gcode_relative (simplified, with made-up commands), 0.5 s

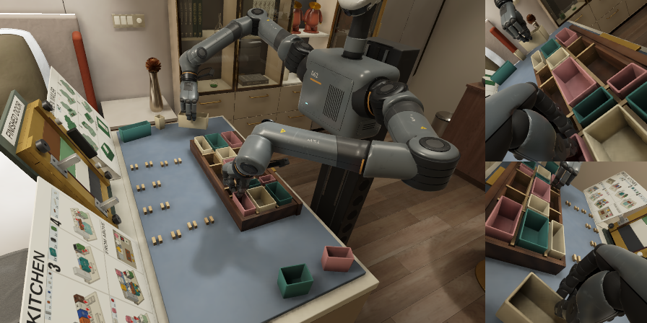R 489 -329 107, 1 1 -100, 43 90 1, 0, tips 17 40 123, 24 55 124, 6 53 124, -13 41 61. L 503 128 76, -2 0 -100, 3 100 0, 0, tips 17 -39 123, 24 -54 124, 6 -54 124, -14 -43 56. Base. Camera 826 704 632, -41 -72 -56, -89 45 7

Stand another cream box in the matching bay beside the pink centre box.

T1 G91 G1 X-0.3 Y0.2 Z28.5
T1 M100 (ring) -0.1 1.0 -2.5
